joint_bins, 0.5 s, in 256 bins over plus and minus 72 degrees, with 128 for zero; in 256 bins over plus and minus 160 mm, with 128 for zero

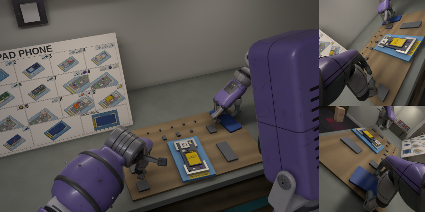R joints 127 43 -82 75 121 -81 -65, 581 -156 9, 0 0 -100, -10 99 0, 28, tips 16 18 107, 16 77 108, 7 44 67, -10 41 59. L joints 144 73 -92 131 86 -63 28, 466 183 44, 0 0 -100, -83 55 0, 6, tips 17 -32 107, 18 -62 108, 6 -44 74, -10 -40 66. Torso joints 239. Base. Camera -103 397 761, 71 -32 -63, -41 -91 0

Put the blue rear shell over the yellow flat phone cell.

132 127 131 129 129 124 133 34 128 128 128 128 128 128 128 128 125 128 128 127 128 128 128 128 128 128 128 16 128 128 128 128 128 128 128 128 128 128 128 128 128 128 128 128
